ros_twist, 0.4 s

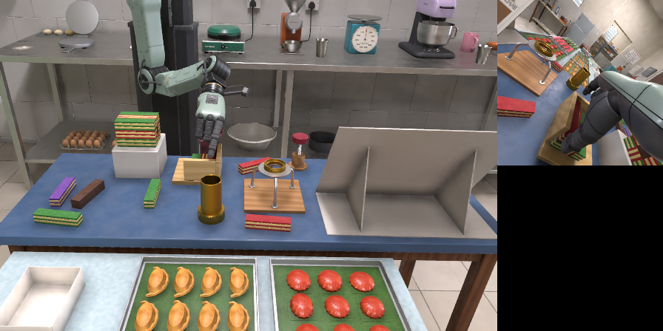R 467 307 85, 30 -5 -95, 95 12 29, 80, tips 20 -11 147, 19 125 148, 8 52 89, -13 48 80. Base. Camera 1510 513 602, -88 -8 -47, -11 99 3

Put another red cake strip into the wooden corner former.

twist: {linear: {x: -0.021, y: -0.020, z: 0.062}, angular: {x: 0.05, y: -0.05, z: 0.00}}
gripper: {position: 0.079}
thumb: {thumb_x: 0.001, thumb_y: -0.003, thumb_z: 0.002}
index: {index_x: 0.000, index_y: 0.000, index_z: 0.000}
middle: {middle_x: 0.000, middle_y: 0.000, middle_z: 0.000}
ring: {ring_x: 0.000, ring_y: 0.000, ring_z: 0.000}
cmd_vel: {linear: {x: 0.000, y: 0.000}, angular: {z: 0.000}}
